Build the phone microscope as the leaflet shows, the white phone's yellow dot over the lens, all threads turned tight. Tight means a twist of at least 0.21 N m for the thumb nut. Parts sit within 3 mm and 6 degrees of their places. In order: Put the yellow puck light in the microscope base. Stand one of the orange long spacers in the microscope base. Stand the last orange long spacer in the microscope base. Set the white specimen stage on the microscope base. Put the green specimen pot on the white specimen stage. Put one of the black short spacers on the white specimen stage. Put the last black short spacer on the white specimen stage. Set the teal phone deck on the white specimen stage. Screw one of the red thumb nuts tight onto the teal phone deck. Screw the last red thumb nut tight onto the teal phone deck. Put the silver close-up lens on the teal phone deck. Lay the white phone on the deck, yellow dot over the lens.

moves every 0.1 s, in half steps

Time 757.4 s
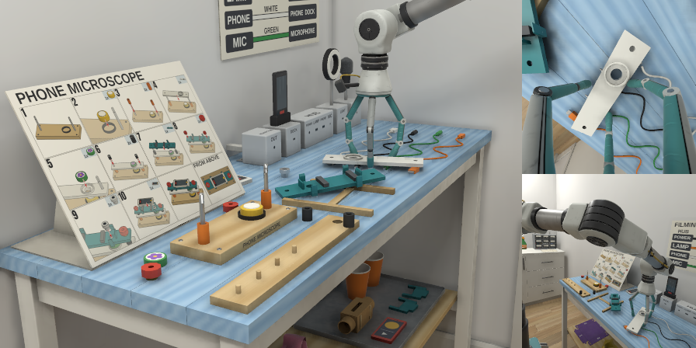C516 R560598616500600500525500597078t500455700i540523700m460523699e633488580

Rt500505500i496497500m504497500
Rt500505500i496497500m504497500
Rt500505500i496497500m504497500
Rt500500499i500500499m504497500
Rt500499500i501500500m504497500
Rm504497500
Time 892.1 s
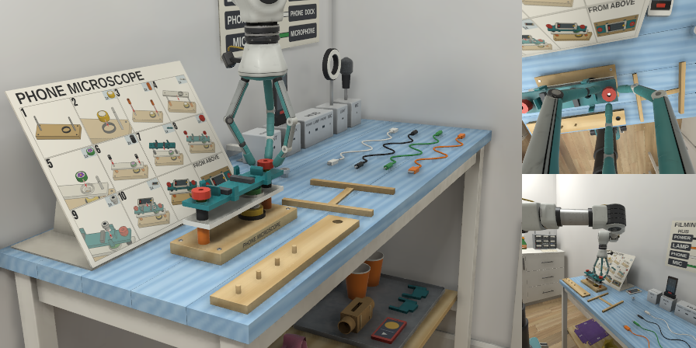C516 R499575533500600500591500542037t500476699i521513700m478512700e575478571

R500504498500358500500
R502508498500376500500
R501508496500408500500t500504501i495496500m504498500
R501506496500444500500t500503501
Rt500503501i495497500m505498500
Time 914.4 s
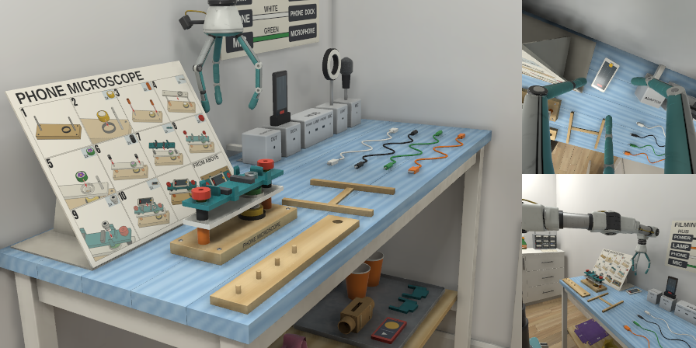C516 R478562598499600500567500575099t500444699i548528700m452528700e561483562

R505498491
R503500493
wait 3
R502496498
hold
R502496498
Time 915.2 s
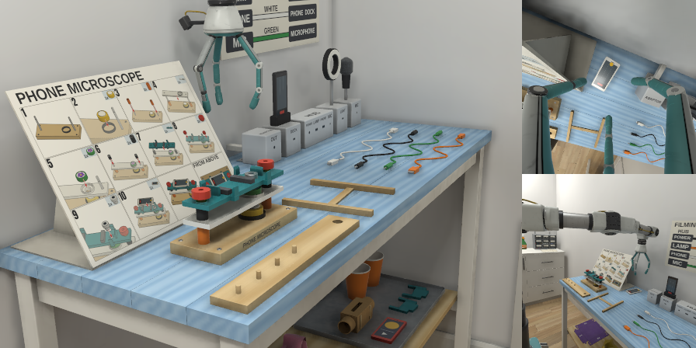C516 R478562598500600500566500575099t500444699i548528700m452528700e561483562

R502498498
R502500498
hold
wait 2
R501494496
R501492496
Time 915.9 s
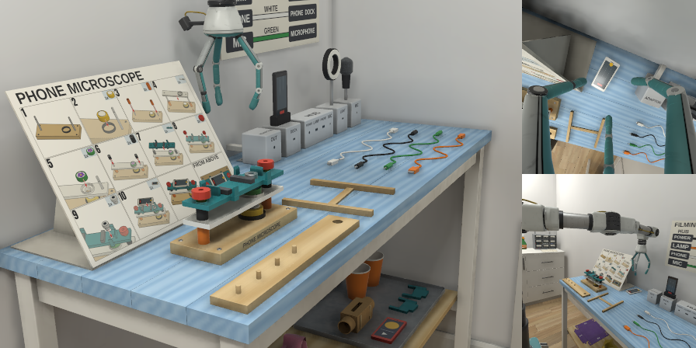C516 R478562598500600500566500575099t500444699i548528700m452528700e561483562

R501494496
hold
R501500496
hold
hold
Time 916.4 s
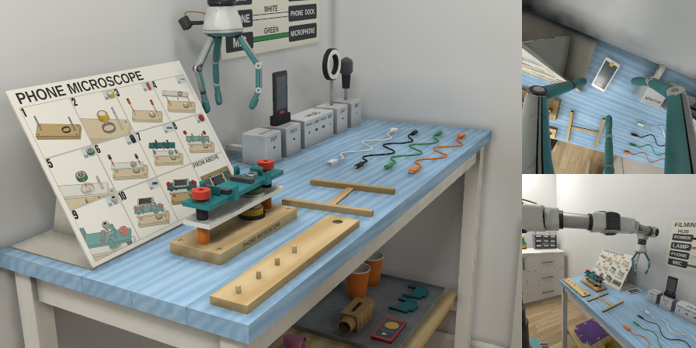C516 R478562598500600500566500575099t500444699i548528700m452528700e561483562

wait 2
R503494495
R503492495
R503494495
R503496495500502500500
R503500495
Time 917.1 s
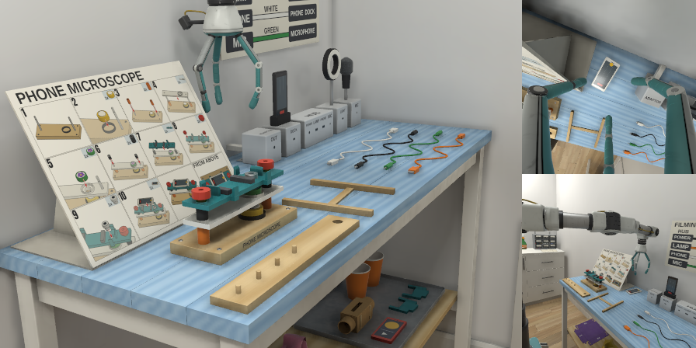C516 R478562598500600500566500575099t500444699i548528700m452528700e561483562

hold
hold
hold
R509512505
R516532512
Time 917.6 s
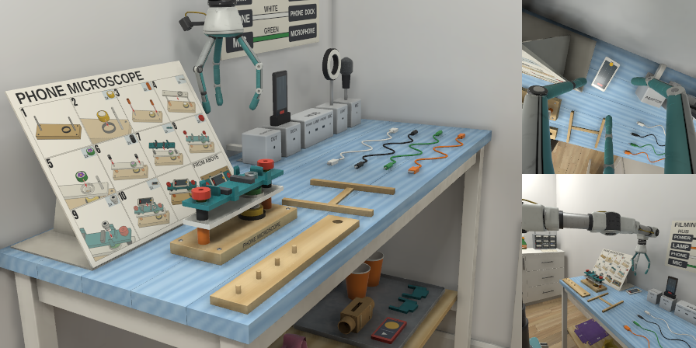C516 R479563598500600500567500575099t500444699i548528700m452528700e561483562

R521560519
R523586521
R516606514
R508620503
R497614490
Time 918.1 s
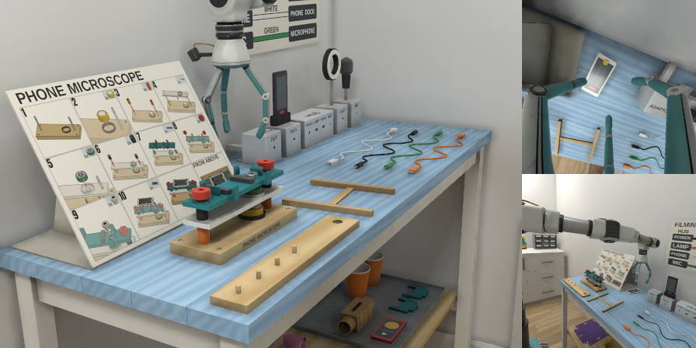C516 R481581601500600499567500575099t500444699i548528700m452528700e561492562

R489598481
R487572480
R489548479
R494528485502500502500
R498516488
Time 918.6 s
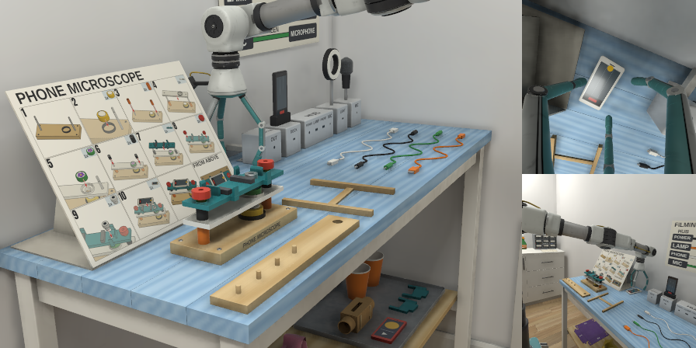C516 R479594598500600500566500575099t500444699i548528700m452528700e556501557

hold
hold
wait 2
R501508494
R499518490
R499526490
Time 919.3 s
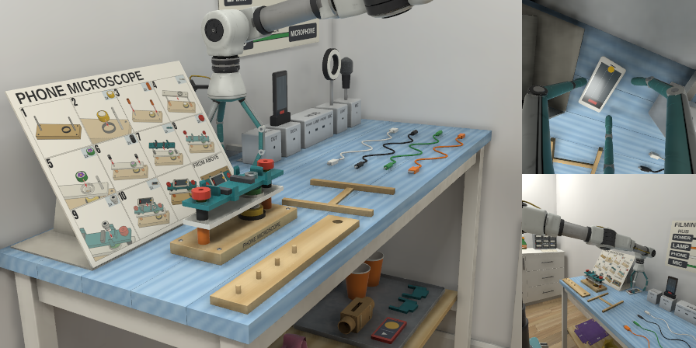C516 R479596598500600500566500575099t500444699i548528700m452528700e556503556

R499526490
R501524492
R503518493
hold
hold
